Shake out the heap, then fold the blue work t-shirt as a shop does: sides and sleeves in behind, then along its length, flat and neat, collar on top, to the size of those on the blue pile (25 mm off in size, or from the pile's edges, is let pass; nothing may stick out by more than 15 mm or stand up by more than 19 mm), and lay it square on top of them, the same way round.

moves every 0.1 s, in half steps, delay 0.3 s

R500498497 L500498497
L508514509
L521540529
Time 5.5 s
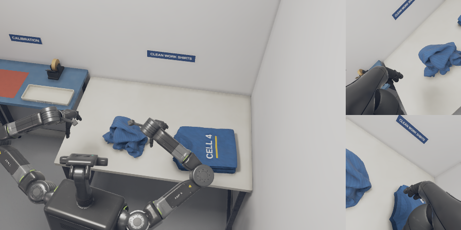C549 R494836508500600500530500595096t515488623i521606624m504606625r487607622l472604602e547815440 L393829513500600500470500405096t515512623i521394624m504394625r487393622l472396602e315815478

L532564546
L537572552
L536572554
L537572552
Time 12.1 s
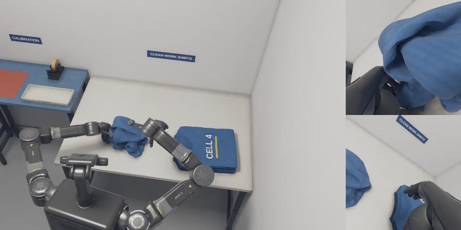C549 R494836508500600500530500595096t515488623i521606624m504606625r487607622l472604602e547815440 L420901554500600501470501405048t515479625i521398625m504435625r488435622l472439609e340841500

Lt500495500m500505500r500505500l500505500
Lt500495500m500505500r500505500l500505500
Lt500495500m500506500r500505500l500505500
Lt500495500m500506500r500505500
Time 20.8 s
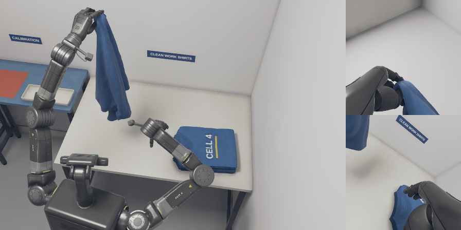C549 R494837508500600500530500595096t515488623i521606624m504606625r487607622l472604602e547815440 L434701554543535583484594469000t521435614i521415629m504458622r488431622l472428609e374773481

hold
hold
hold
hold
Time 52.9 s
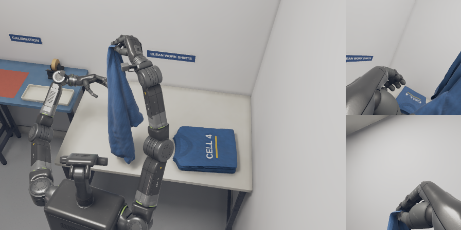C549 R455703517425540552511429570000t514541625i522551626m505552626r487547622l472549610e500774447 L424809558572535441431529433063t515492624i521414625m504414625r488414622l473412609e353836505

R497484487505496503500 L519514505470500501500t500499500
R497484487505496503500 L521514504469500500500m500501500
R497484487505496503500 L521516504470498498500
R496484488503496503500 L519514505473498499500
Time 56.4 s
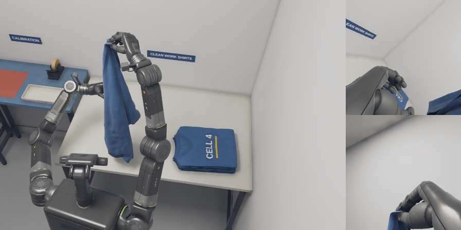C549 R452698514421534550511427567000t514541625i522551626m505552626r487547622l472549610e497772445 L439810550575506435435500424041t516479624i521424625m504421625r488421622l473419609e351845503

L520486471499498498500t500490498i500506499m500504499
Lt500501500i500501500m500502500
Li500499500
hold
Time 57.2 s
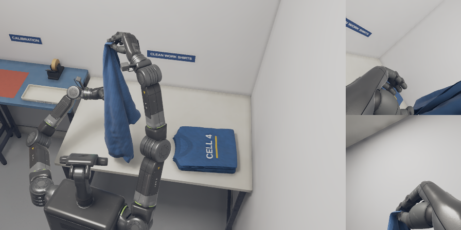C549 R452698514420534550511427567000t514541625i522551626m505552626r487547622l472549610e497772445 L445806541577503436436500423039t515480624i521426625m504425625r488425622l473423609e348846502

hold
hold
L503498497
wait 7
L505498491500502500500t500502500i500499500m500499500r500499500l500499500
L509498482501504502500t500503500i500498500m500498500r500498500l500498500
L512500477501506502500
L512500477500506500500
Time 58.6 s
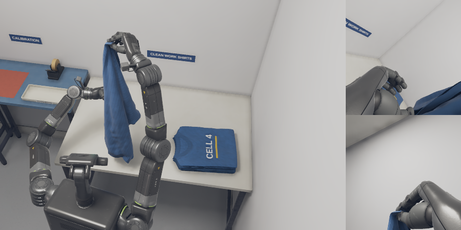C549 R452698514420534550511427567000t514541625i522551626m505552626r487547622l472549610e497772445 L446805541577503436436500423039t515480624i521426625m504425625r488425622l473423609e349846502

L512500477500506500500l500499500
L510498477
L508498475e490496498
L508498475
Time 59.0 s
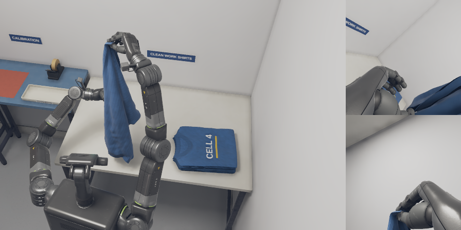C549 R452698514420534550511427567000t514541625i522551626m505552626r487547622l472549610e497772445 L447806538575504434434500425044t515483624i521424625m504423625r488423622l473421609e349847503

L512498480
L519496482
L523498484
L525498483
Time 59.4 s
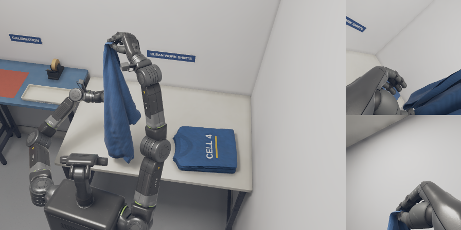C549 R452698514420534550511427567000t514541625i522551626m505552626r487547622l472549610e497772444 L449806534574504433433500426044t515483624i521424625m504423625r488423622l472421609e348846502

L523498484
L521498485
L514496489
hold
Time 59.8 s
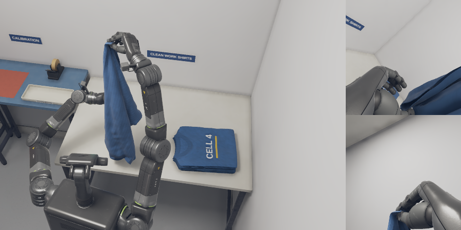C549 R452698514420534550511427567000t514541625i522551626m505552626r487547622l472549610e497772444 L452806531574504433433500426044t515483624i521424625m504423625r488423622l472421609e349847502

hold
hold
hold
hold
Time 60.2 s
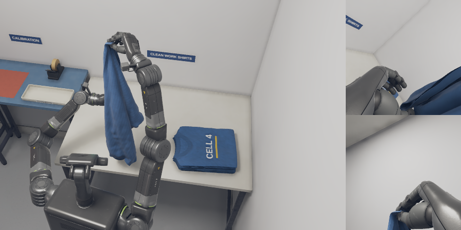C549 R452698514420534550511427567000t514541625i522551626m505552626r487547622l472549610e497772444 L455806529574504433433500426044t515483624i521424625m504423625r488423622l472421609e350847503

hold
hold
hold
hold
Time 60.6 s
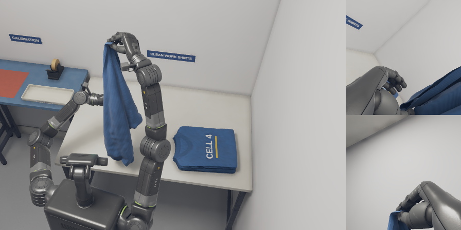C549 R452698514420534550511427567000t514541625i522551626m505552626r487547622l472549610e497772444 L455806529574504433433500426044t515483624i521424625m504423625r488423622l472421609e350846503

hold
hold
hold
hold
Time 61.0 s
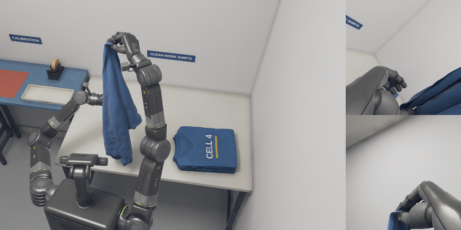C549 R452698514420534550511427567000t514541625i522551626m505552626r487547622l472549610e497772444 L455806530574504433433500426044t515483624i521424625m504423625r488423622l472421609e350847503

hold
hold
hold
hold
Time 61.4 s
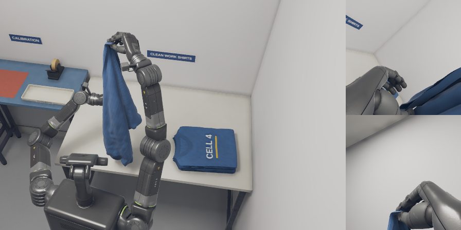C549 R452698514420534550511427567000t514541625i522551626m505552626r487547622l472549610e497772444 L455806530574504433433500426044t515483624i521424625m504423625r488423622l472421609e350847503

hold
hold
hold
hold
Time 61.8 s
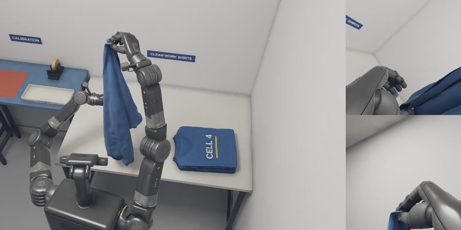C549 R452698514420534550511427567000t514541625i522551626m505552626r487547622l472549610e497772444 L455806530574504433433500426044t515483624i521424625m504423625r488423622l472421609e350847503

hold
hold
hold
hold
hold
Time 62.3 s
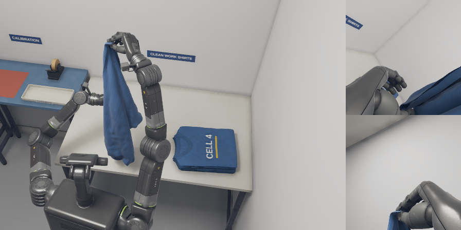C549 R452698514420534550511427567000t514541625i522551626m505552626r487547622l472549610e497772444 L455806530574504433433500426044t515483624i521424625m504423625r488423622l472421609e350847503

hold
hold
hold
L509498495500498500500t500498500i500502500m500502500r500502500l500502500
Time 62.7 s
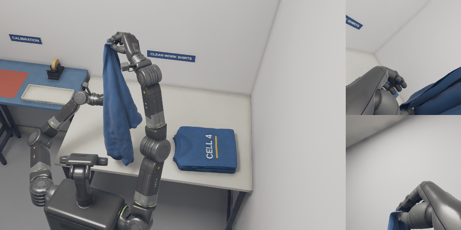C549 R452698514420534550511427567000t514541625i522551626m505552626r487547622l472549610e497772444 L455806530574504433433500426044t515483624i521424625m504423625r488423622l472421609e350847503

L517498492500496500500t500495500r500505500l500506500
L520498489500494500500t500498500r500503500l500502500
L520498489500494500500t500496500i500504500m500505500r500505500l500505500
L520498489500494500500t500496500i500504500
L520498489i500504500m500504500
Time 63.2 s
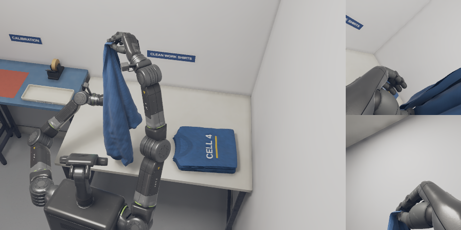C549 R452698514420534550511427567000t514541625i522551626m505552626r487547622l472549610e497772444 L455806529574504433433500426042t515482624i521425625m504424625r488424622l472422609e350846503

L514498491500498500500t500495500r500504500l500504500
Lt501488498i500506499m500503499r500504500l500505500
Lt500499500i500501500m500501500r500501500l500501500
Lt500494499i500504500m500503500r500504500l500504500
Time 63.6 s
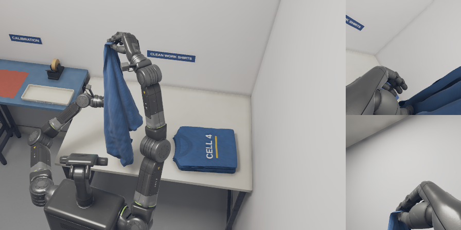C549 R452698514420534550511427567000t514541625i522551626m505552626r487547622l472549610e497772444 L460806528577504436436500423032t515477624i521429625m504430625r488430622l472428609e350846503

Lt499503501i500499501m500501501l500502500
Lt500499501i500503500m500505500r500506500l500505500
Lt500499501i500504500m500505500r500506500l500505500
Lt500497500m500505500r500506500l500505500
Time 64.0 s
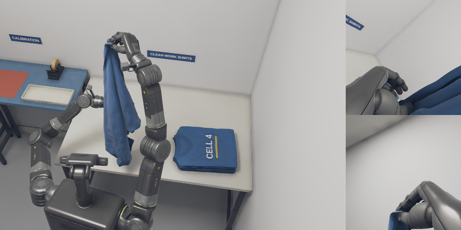C549 R452698514420534550511427567000t514541625i522551626m505552626r487547622l472549610e497772444 L460806528577504436436500423024t515471624i521433625m504432625r488433622l472431609e351846503

Lt500496500i500504500m500505500r500506500l500505500
Lt500496500i500504500m500505500r500506500l500505500
Lt500496500i500504500m500505500r500506499l501505500
Lt500496500i500504500m500505500r500506499l501506500
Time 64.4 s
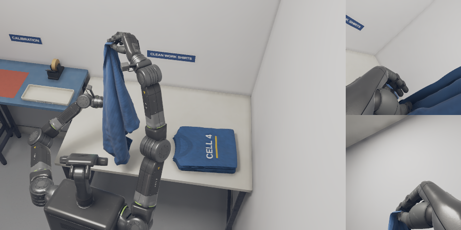C549 R452698514420534550511427567000t514541625i522551626m505552626r487547622l472549610e497772444 L460806528577504436436500423017t515469624i521437625m504437625r488441622l472437609e351846503

Lt500496500i500504500m500505500r500506500l500505500
Lt500496500i500504500m500505500l500505500
Lt500495500i500505500m500505500r500503500l500505500
Lt500495500i500505500m500505500
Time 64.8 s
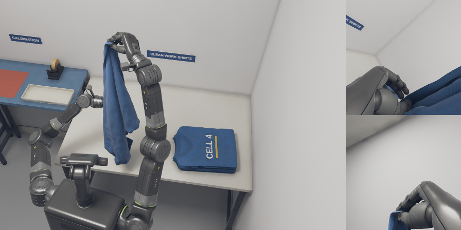C549 R452698514420534550511427567000t514541625i522551626m505552626r487547622l472549610e497772444 L460806528577504436436500423007t515464624i521441625m504443626r488448621l473444609e351846503

Lt500495500i500505500m500506500
Lt500493499i500506499
Lt499494499i500507498
Lt500486495i499507497m500505497
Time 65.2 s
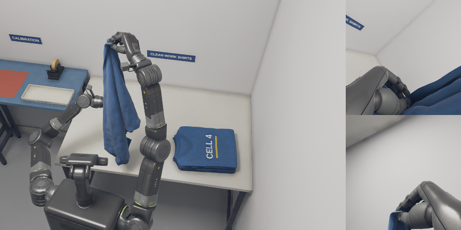C549 R452698514420534550511427567000t514541625i522551626m505552626r487547622l472549610e497772444 L460806528577504436436500423000t515461625i521446626m504448626r488453622l472450609e351846503

Lt502474490i498513495m500508495
Lt503464482i498519491m501511493
hold
hold
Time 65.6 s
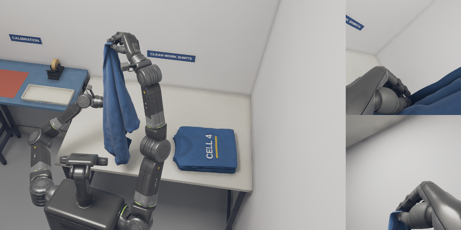C549 R452698514420534550511427567000t514541625i522551626m505552626r487547622l472549610e497772444 L460806528577504436436500423000t516461626i522447626m504451627r488453622l472451609e351846503

hold
Lt504466483
hold
hold
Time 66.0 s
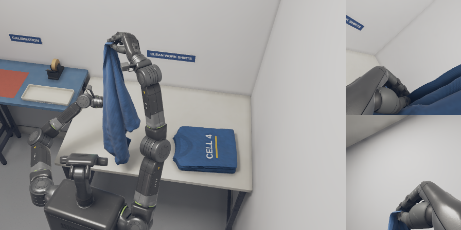C549 R452698514420534550511427567000t514541625i522551626m505552626r487547622l472549610e497772444 L460806528577504436436500423000t515460625i520446626m506451626r488453622l472451609e351846503

Li499521491
hold
hold
Li497520491
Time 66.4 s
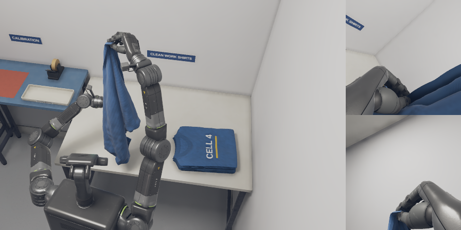C549 R452698514420534550511427567000t514541625i522551626m505552626r487547622l472549610e497772444 L460806528577504436436500423000t515460625i520446626m506451626r488453622l472451609e351846503

L500498497500498500500
R510496497 L492488506503494503500
R523496497500504500500 L481472521508488507500
R533494496500506503500 L471458531512482511500
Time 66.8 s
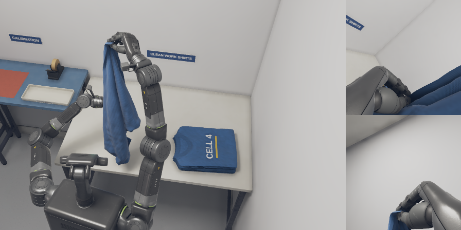C549 R452698514420534550511427567000t514541625i522551626m505552626r487547622l472549610e497772444 L460806528577504436436500423000t516459625i521447626m506451626r488453622l472451609e351846503

R536494497500506503500 L466456535513480513500
R537496498500506503500 L465456533513480513500
R536496499498506501500 L468458534514480511500
R537496498498508501500 L468458534514480511500e481450492
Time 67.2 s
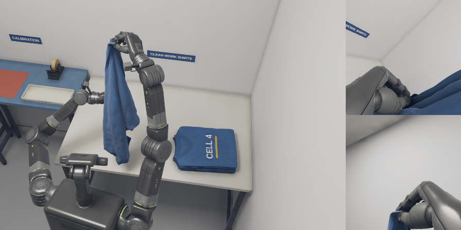C549 R456697514421534552513427567000t514541625i522551626m505552626r487547622l472549610e498771444 L456802533582510443443501418000t515459625i520447626m506451626r488453622l472451609e348841503

R537494498498506501500 L470458532514480511500e488452494
R540498496498506501500 L465450526514480511500e485452491
R546502496498506501500 L466442515516478510500
R550506498498508501500 L464436509518478509500
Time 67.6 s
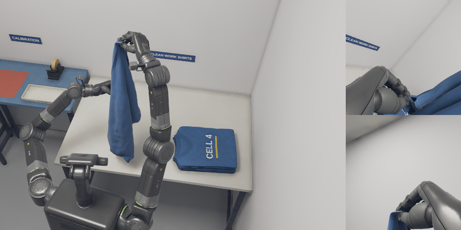C549 R462697515423534554516428567000t514541625i522551626m505551626r487547622l472549610e500771443 L451795539587520454452504412000t515459625i520447626m506451626r488453622l472451609e345832502

R554506497498508501500 L465434508519478508500
R552506497498508501500 L465434508519478508500
R553506498497508500500 L465434505519478508500
R551506500496506501500 L465434505519478508500
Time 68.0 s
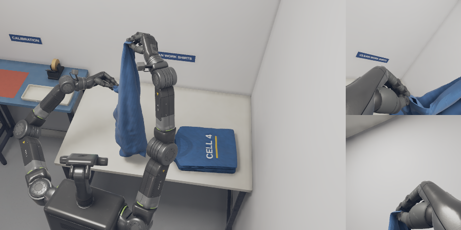C549 R471697515426534558520429567000t514541625i522551626m505551626r487547622l472549610e504772442 L443784544591531471466512407000t515459625i520447626m506451626r488453622l472451609e342824500

R552506497497506500500 L464434506518478509500
R552506497498506501500 L464434506518478509500e495456484
R553508498497508500500 L465436505518478509500e497456484
R553506498497508500500 L465436505519478508500e497458484
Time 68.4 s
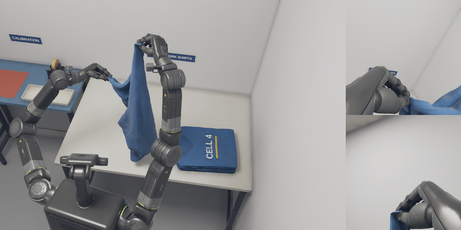C549 R480699516428535560523430568000t514541625i522551626m505551626r487547622l472549610e508772440 L437774547592537486477521405000t515459625i520447626m506451626r488453622l472451609e340816498

R550506498497508500500 L465436505519478508500e501462486
R546510496498508501500 L470432501518480506500e504462486
R544518498498508501500 L479432496517484505500e508466488
R543524499500508500500 L485428491518486503500
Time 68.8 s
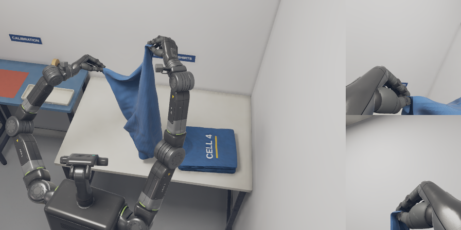C549 R491701516431536563527432568000t514541625i522551626m505551626r487547622l472549610e511773439 L429761550590543506491532406000t515459625i520447626m506451626r488453622l472451609e339808495

R543524499499506498500e530530512 L490428490518488503500
R542524497499506498500 L486426489518486503500
R539522494497508500500 L486426489518486503500
R539524494498508501500 L484428487518486503500
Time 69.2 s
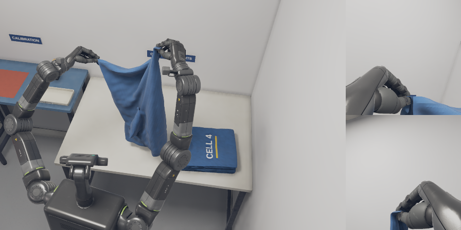C549 R498704516434536566530432567000t514541625i522551626m505551626r487547622l472549610e517776440 L425750550588544519499541409000t515459625i520447626m506451626r488453622l472451609e340800492

R539524497500508500500 L486428489518488503500
R540524499500508500500 L487428490518486503500
R540524499499508498500 L487428490518486503500
R540524499499508498500 L486428489517486502500e519460479
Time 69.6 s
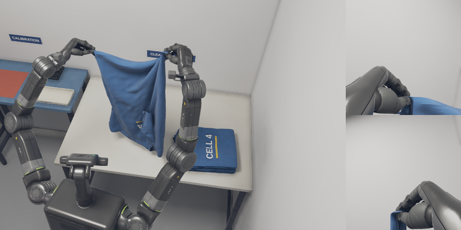C549 R506709516438537569533433566000t514541625i522551626m505551626r487547622l472549610e523781441 L422737549584543532505552415000t515459625i520447626m506451626r488453622l472451609e344793490

R539524497499506498500 L486428489517488502500e521462478
R527516496 L488446492514490501500
R515508496500502500500 L493472495
hold
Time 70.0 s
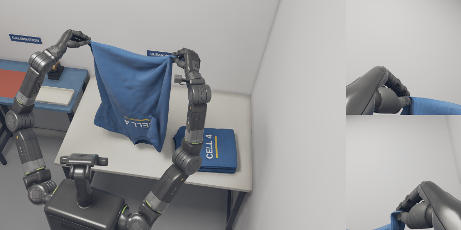C549 R515714517442538572537433565000t514541625i522551626m505551626r487547622l472549610e529787441 L419722548580541545512562423000t515459625i520447626m506451626r488453622l472451609e348786487

R497498500
hold
hold
hold
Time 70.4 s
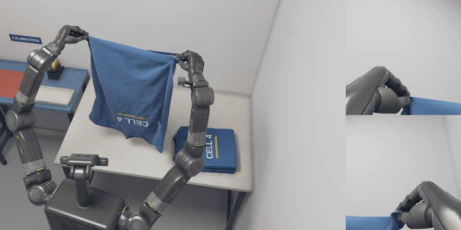C549 R518716517443538573537433564000t514541625i522551626m505551626r487547622l472549610e531789441 L418716548578539550514566426000t515459625i520447626m506451626r488453622l472451609e350782485

hold
R499498498 L496498495
hold
hold
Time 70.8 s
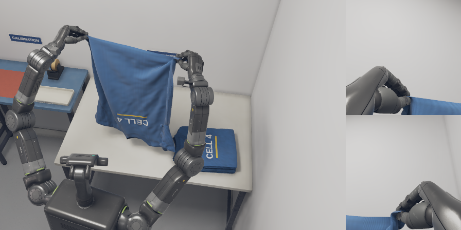C549 R518716517443538573537433564000t514541625i522551626m505551626r487547622l472549610e531789441 L418717548578539550514566426000t515459625i520447626m506451626r488453622l472451609e350783485

hold
hold
L500496497
hold
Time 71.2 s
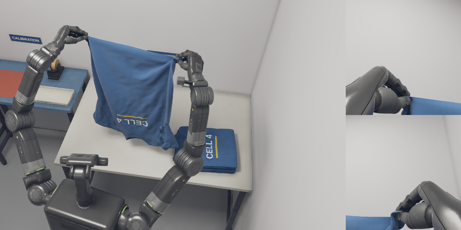C549 R517716517443538573537433564000t514541625i522551626m505551626r487547622l472549610e531789441 L418717548578539550514566426000t515459625i520447626m506451626r488453622l472451609e349783485

hold
hold
hold
hold
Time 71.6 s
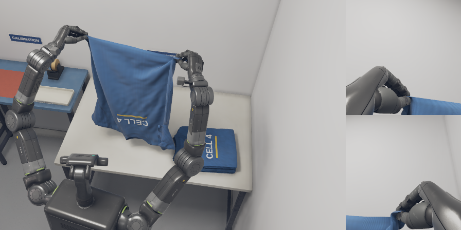C549 R517716517443538573537433564000t514541625i522551626m505551626r487547622l472549610e531789441 L418716548578539550514566426000t515459625i520447626m506451626r488453622l472451609e350783485

hold
hold
hold
hold
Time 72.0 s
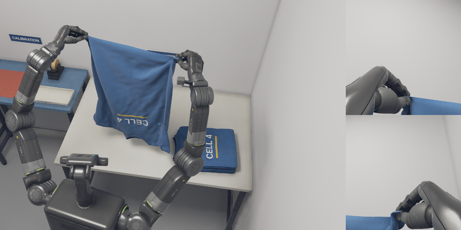C549 R517716517443538573537433564000t514541625i522551626m505551626r487547622l472549610e531789441 L418716548578539550514566426000t515459625i520447626m506451626r488453622l472451609e350783485

hold
hold
hold
hold
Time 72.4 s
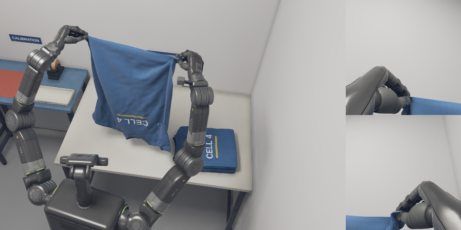C549 R517716517443538573537433564000t514541625i522551626m505551626r487547622l472549610e531789441 L418716548578539550514566426000t515459625i520447626m506451626r488453622l472451609e350783485

hold
hold
hold
hold
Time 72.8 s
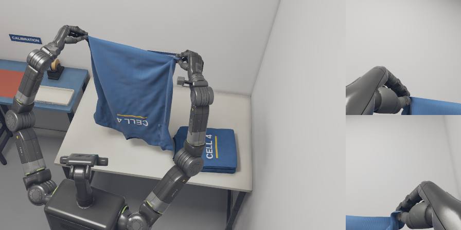C549 R517716517443538573537433564000t514541625i522551626m505551626r487547622l472549610e531789441 L418716548578539550514566426000t515459625i520447626m506451626r488453622l472451609e350783485

hold
hold
hold
hold
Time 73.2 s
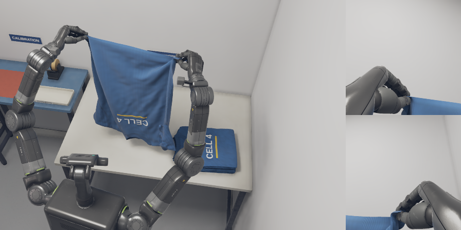C549 R517716517443538573537433564000t514541625i522551626m505551626r487547622l472549610e531789441 L418716548578539550514566426000t515459625i520447626m506451626r488453622l472451609e350783485

hold
hold
hold
hold
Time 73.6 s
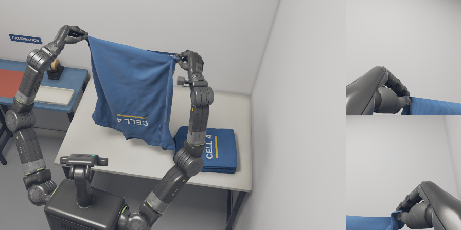C549 R517716517443538573537433564000t514541625i522551626m505551626r487547622l472549610e531789441 L418716548578539550514566426000t515459625i520447626m506451626r488453622l472451609e350783485

hold
hold
hold
hold
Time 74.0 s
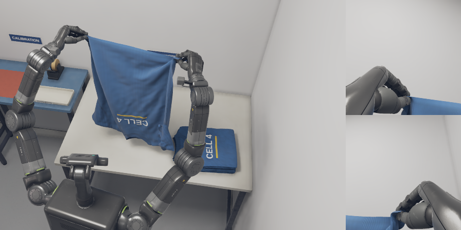C549 R517716517443538573537433564000t514541625i522551626m505551626r487547622l472549610e531789441 L418716548578539550514566426000t515459625i520447626m506451626r488453622l472451609e350783485

hold
hold
hold
hold
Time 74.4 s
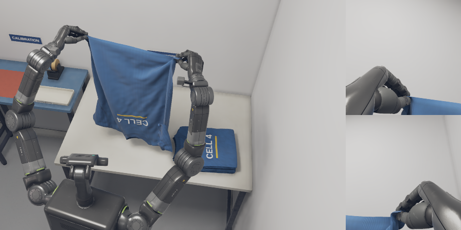C549 R517716517443538573537433564000t514541625i522551626m505551626r487547622l472549610e531789441 L418716548578539550514566426000t515459625i520447626m506451626r488453622l472451609e350783485

hold
hold
hold
hold
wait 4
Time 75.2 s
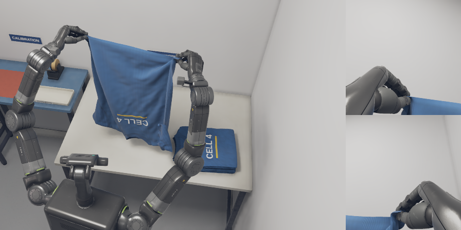C549 R517716517443538573537433564000t514541625i522551626m505551626r487547622l472549610e531789441 L418716548578539550514566426000t515459625i520447626m506451626r488453622l472451609e350783485

hold
hold
hold
hold
